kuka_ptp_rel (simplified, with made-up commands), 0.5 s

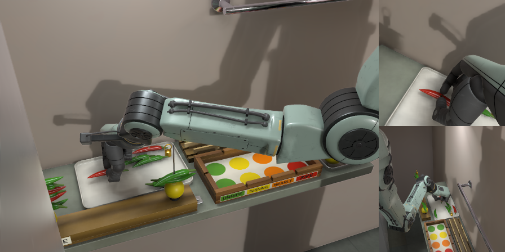R joints -23 15 78 -29 -68 71, 663 162 708, 13 16 -98, 77 -63 0, 0, tips 23 41 129, 25 69 131, 8 52 79, -13 49 71. Torso joints 614. Camera 167 623 1296, 43 -70 -57, -85 -53 1

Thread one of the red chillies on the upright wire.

PTP_REL {A1 7.26, A2 -4.54, A3 7.72, A4 19.65, A5 8.34, A6 -36.42}
GRIP(0.0)
SET_middle({middle_x 0.0, middle_y 1.0, middle_z -2.1})
SET_ring({ring_x 0.0, ring_y 1.0, ring_z -3.2})
